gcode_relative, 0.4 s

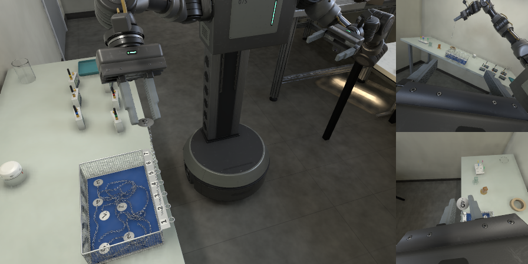R 721 -523 1214, 73 4 -68, 15 -98 11, 29. L 425 104 1105, 26 -96 -7, -96 -27 10, 110. Camera 1110 -549 1534, -69 22 -69, 30 95 0

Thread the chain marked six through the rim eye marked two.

T1 G91 G1 X-10.1 Y7.7 Z0.6 A0.0 B0.0 C0.0 S25.4
